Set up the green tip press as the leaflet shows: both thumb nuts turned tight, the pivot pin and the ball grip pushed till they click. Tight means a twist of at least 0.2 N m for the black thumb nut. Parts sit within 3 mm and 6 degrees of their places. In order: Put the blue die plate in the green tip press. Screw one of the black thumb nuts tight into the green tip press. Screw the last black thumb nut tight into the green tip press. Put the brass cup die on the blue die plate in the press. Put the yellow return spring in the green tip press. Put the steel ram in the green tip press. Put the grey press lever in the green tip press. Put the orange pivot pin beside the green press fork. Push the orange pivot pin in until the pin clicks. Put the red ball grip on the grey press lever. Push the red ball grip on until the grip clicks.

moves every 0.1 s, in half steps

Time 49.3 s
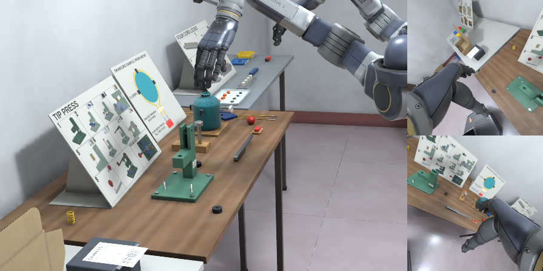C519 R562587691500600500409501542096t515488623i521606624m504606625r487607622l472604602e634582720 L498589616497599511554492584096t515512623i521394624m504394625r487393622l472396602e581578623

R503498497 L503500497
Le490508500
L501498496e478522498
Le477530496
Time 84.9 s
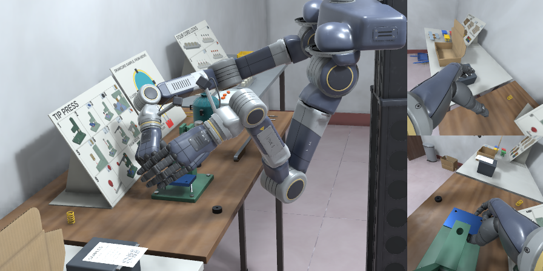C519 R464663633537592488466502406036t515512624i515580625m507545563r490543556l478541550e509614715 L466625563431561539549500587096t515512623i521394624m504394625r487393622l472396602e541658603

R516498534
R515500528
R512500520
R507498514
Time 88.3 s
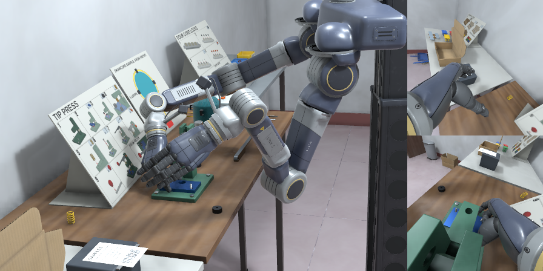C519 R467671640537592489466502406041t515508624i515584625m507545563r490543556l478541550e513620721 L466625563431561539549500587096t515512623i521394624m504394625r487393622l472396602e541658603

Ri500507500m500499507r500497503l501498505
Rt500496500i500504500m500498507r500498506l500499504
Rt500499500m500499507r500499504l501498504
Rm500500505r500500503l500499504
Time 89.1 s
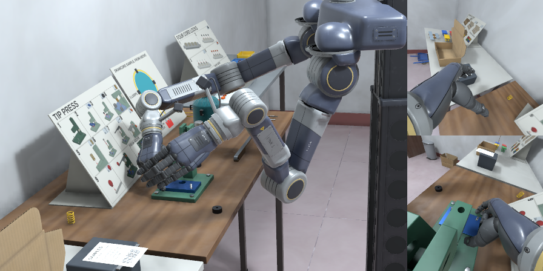C519 R463670641537592489466502406048t515504624i515590625m507544574r490540564l479539559e512618719 L466625563431561539549500587096t515512623i521394624m504394625r487393622l472396602e541658603

R468484510r500500502
R471486510r500500502
R480488509
R486490507
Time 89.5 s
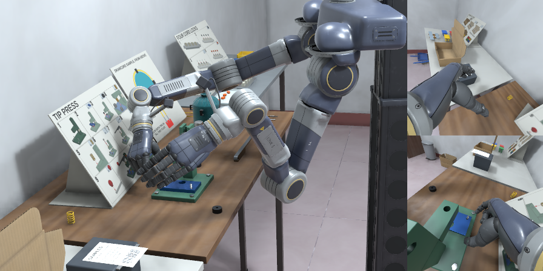C519 R456667643537592488466502406048t515504624i515590625m507544574r490540566l478539559e510614714 L466625563431561539549500587096t515512623i521394624m504394625r487393622l472396602e541658603

R493496505
hold
hold
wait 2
Li501500500r500508501l500501501
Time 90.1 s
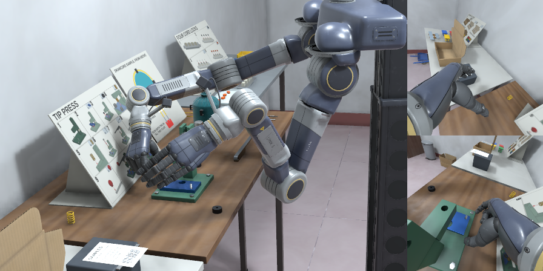C519 R456667643537592489466502406048t515504624i515590625m507544574r490540566l478539559e509614713 L466625563431561539549500587096t515512623i521394624m504394625r487393622l472396602e541658603

Li502500500m501500500r500538496l502520507
Lm502500500r502563471l505552499
Li502500500r502554450l507563471
Lr502527451l505542452
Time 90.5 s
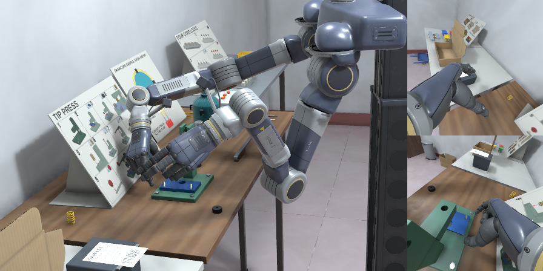C519 R456667643537592489466502406048t515504624i515590625m507544574r490540566l478539559e509614713 L466625563431561539549500587096t515512623i523395624m506394625r489459584l478457590e541658603

Lr501505472
Ll500500484
Ll501500498
R504494511499504502500 L498508512498502496500t500492501i500511501m500508500r500500499l501500497
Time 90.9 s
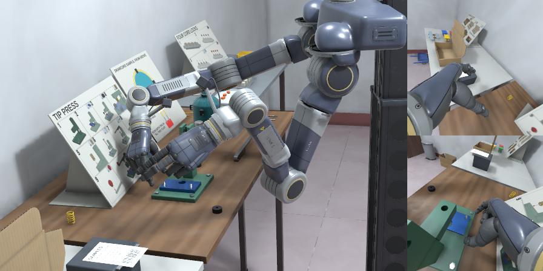C519 R456666643537592488466502406048t515504624i515590625m507544574r490540566l478539559e509614713 L466626563431561539549500587096t515512623i524395624m506394625r490460567l479462563e541658603

R507490529496512502500e507508555 L491528526492502488500t500488501i500515501m500512500r500500499
R512486549493522499500 L484548544487502481500t500488501i500513500m500512500
R516482562490530500500 L480564559482504475500t500488500i500511500m500512500
R516478568490534500500 L486570564480504471500t500487500i500510500m500512500
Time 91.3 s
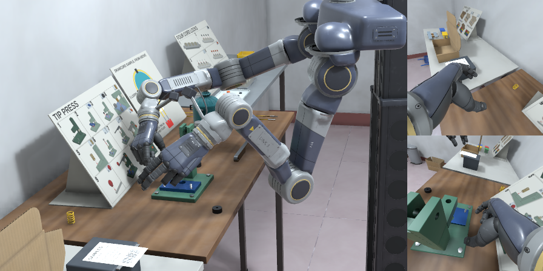C519 R458663653533591477449497414048t515504624i515590625m507544574r490540566l478539559e514618730 L462638573443576533552501586070t515497624i524413625m506410625r490460566l479461560e546660606

R516478568490536500500 L505566563481504469500t500489500i500506500m500511500
R518478567490536500500e553518586 L528556560481506469500t500495500i500504500m500505500
R518476567490534500500 L549548556480506471500t500498500
R518476567490534500500 L563542555479504469500t500491499i500506499m500504499r500499498l500499498
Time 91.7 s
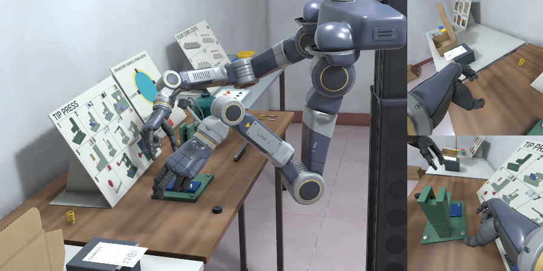C519 R461658668525589462427491432048t515504624i515590625m507544574r490540566l478539559e526623750 L470651585464591522555502584056t515488624i524419625m506417625r490460566l479461560e555663608

R518478567492534501500 L571540556480504468500t500498500i500501500m500502500r500500499l500499500
R518480567492534501500e566514555 L572540557481506469500t500491499i500504500m500506499r500500498l500500499
R518480567490534500500e567512548 L573540556481506469500t500504500i500498500m500499500r500500501l500501501
R516480565490534500500e568514541 L569536552483504470500i500498500
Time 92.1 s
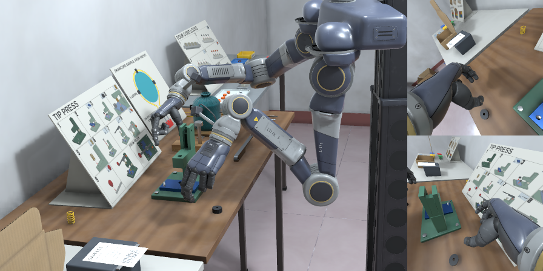C519 R464654682512586450412486455048t515504624i515590625m507544574r490540566l478539559e542626762 L487660597486599508558502581048t515484624i524421625m506421625r490460565l479461559e565664608

R517478564490534500500e567512535 L561532545486504473500l500500501
R517480564490534500500 L547526534489504478500
R517480564492534501500 L532518521492502485500
R517480564492534501500 L517510511496500492500
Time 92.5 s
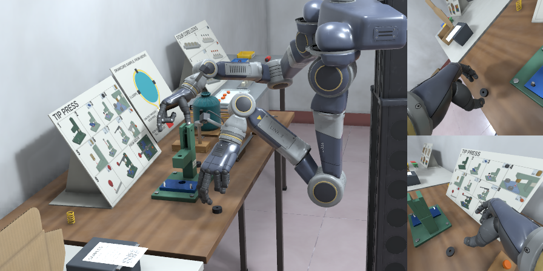C519 R466650695499582443404483477048t515504624i515590625m507544574r490540566l478539559e558630769 L496665603499600500560501580054t515488624i524419625m506419625r490460566l478461560e569665606

R517478564490534500500e565510515
R517478564490534500500e562508510 L503500500
R517480564490536500500e560512503
R519480562490536500500
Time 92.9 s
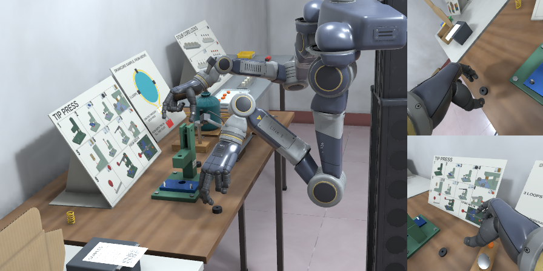C519 R470645711481577439402483509048t515504624i515590625m507544574r490540566l478539559e572633771 L497666604500600500560500580054t515488624i524419625m506419625r490460566l478461560e569665606

R519480562492534501500
R519478562493534499500
R517478561490534500500
R517480561490534500500e540512486
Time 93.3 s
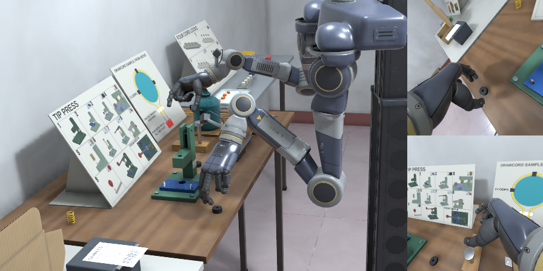C519 R473640725465572440408485536048t515504624i515590625m507544574r490540566l478539559e584637768 L497666604500600500560500580054t515488624i524419625m506419625r490460566l478461560e569665606

R517480561492534501500e536510485
R517478561492534501500e530514483
R517478561490536500500e524516484
R517478561490536500500
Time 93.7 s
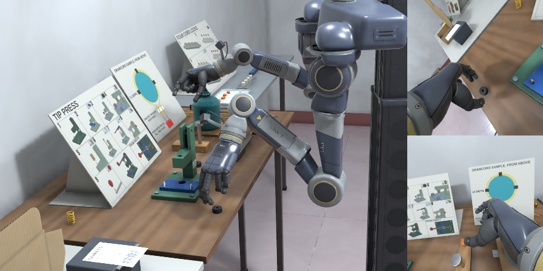C519 R476635739449568447421488560048t515504624i515590625m507544574r490540566l478539559e591640764 L497666604500600500560500580054t515488624i524419625m506419625r490460566l478461560e569665606

R518480559492534501500
R518480559492534501500
R516478560490534500500e505504494
R516478560490536500500
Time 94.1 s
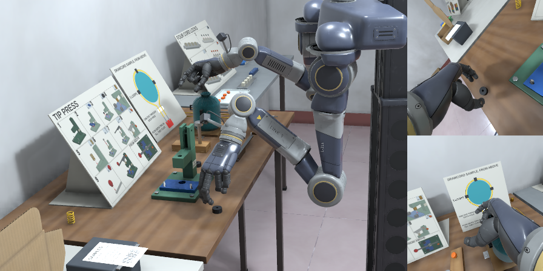C519 R479631753436564457440493580048t515504624i515590625m507544574r490540566l478539559e594642761 L497665604500600500560500580054t515488624i524419625m506419625r490460566l478461560e569665606

R517478561492536501500
R515480554493532499500
R514482546493528499500e492494509
R510486535494522501500
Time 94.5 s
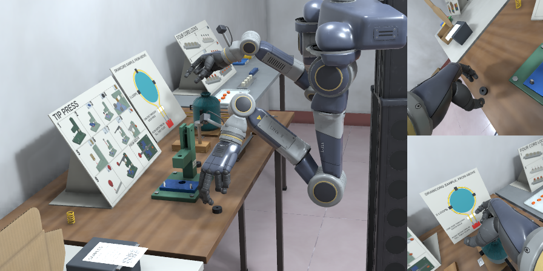C519 R482627765428562470460498592048t515504624i515590625m507544574r490540566l478539559e593643761 L497666604500600500560500580054t515488624i524419625m506419625r490460566l478461560e569665606

R506490524497514500500 L501498498
R504494511498508499500
hold
hold
hold
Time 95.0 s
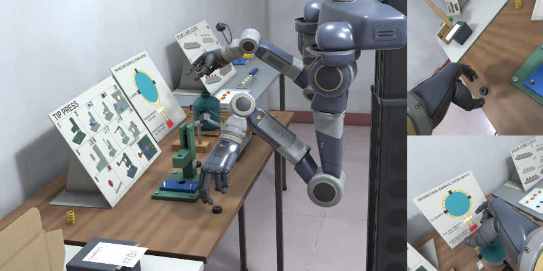C519 R482626768427562473465500594048t515504624i515590625m507544574r490540566l478539559e592642762 L497665604500600500560500580054t515488624i524419625m506419625r490460566l478461560e569665606

hold
hold
R501500496
R502500494
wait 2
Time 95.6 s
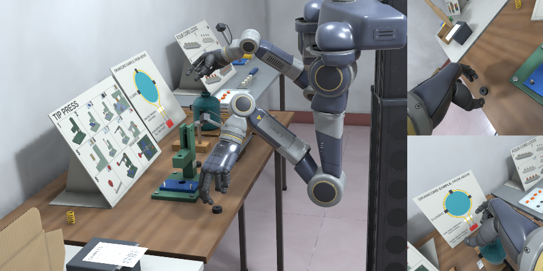C519 R482626767427562473465500594048t515504624i515590625m507544574r490540566l478539559e592642762 L497665604500600500560500580054t515488624i524419625m506419625r490460566l478461560e569665606

R501498498 L504516498
L505532497
L504536498
L501534498
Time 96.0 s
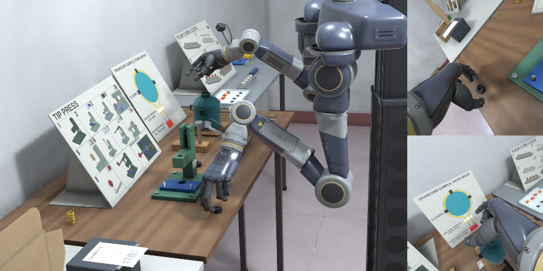C519 R482626767427562473465500594048t515504624i515590625m507544574r490540566l478539559e592642762 L497672604500600500560500580054t515488624i524419625m506419625r490460566l478461560e574665604

L501526498
L503518497
L501508498
hold
Lm501500501
